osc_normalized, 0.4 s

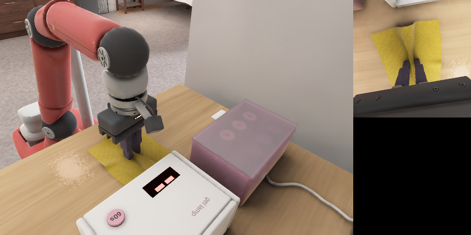R 495 2 773, 0 0 -100, 9 -100 0, 13. Camera 788 -204 1147, -51 60 -62, 73 68 7

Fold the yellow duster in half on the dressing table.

[0.018, 0.004, -0.006, 0.001, -0.001, 0.002, 0.86]
